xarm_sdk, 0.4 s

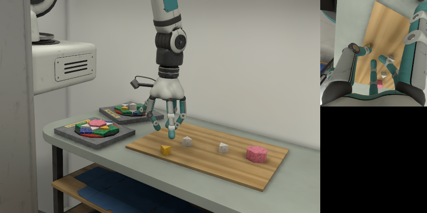R 432 -172 92, 0 0 -100, 75 -66 0, 27, tips 0 -22 146, 110 -35 132, 13 18 147, -13 18 147, -113 -37 129. Base. Camera -445 -509 416, 89 36 -27, 39 -92 7
arm.set_servo_cartesian([431.8, -172.4, 91.7, 179.9, -0.2, 49.0])
arm.set_gripper_position(148)
arm.move_thumb(0.0, -21.5, 146.2)
arm.move_index(110.2, -35.4, 131.8)
arm.move_middle(12.8, 17.7, 146.6)
arm.move_ring(-12.8, 17.8, 146.7)
arm.move_little(-112.5, -36.7, 129.1)
base.move(0.0, 0.0, 0.0)

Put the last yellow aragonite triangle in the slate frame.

arm.set_servo_cartesian([412.2, -188.6, 87.7, 180.1, -0.1, 43.5])
arm.set_gripper_position(146)
arm.move_thumb(0.0, -21.7, 146.1)
arm.move_index(114.0, -36.7, 127.9)
arm.move_middle(13.3, 17.2, 146.5)
arm.move_ring(-12.5, 17.6, 146.5)
arm.move_little(-112.0, -36.9, 129.8)
base.move(0.1, 0.0, 0.0)
